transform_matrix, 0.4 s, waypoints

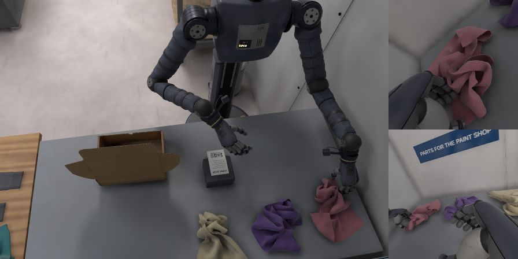R 479 -73 191, 11 82 -56, 99 -6 9, 57, tips 15 10 124, 21 83 125, 4 83 125, -13 83 122, -27 86 109. L 658 320 19, 1 0 -100, -100 1 -1, 35, tips 15 -22 124, 21 -72 125, 4 -72 125, -12 -73 122, -28 -75 109. Base. Camera 956 -385 1196, -48 10 -87, 15 99 3
right matrix: -0.041 0.994 0.106 0.479 0.571 -0.064 0.818 -0.073 0.820 0.094 -0.565 0.191; gripper: 0.057; thumb: 0.015 0.010 0.124; index: 0.021 0.083 0.125; middle: 0.004 0.083 0.125; ring: -0.013 0.083 0.122; little: -0.027 0.086 0.109
left matrix: -0.011 -1.000 0.005 0.658 -1.000 0.011 0.002 0.320 -0.002 -0.005 -1.000 0.019; gripper: 0.035; thumb: 0.015 -0.022 0.124; index: 0.021 -0.072 0.125; middle: 0.004 -0.072 0.125; ring: -0.012 -0.073 0.122; little: -0.028 -0.075 0.109
base: 0.000 0.000 0.000

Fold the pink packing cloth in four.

right thumb: 0.015 0.011 0.124; little: -0.028 0.085 0.109
left matrix: -0.010 -1.000 0.006 0.658 -1.000 0.010 0.002 0.320 -0.002 -0.006 -1.000 0.015; index: 0.021 -0.071 0.125; little: -0.027 -0.075 0.109
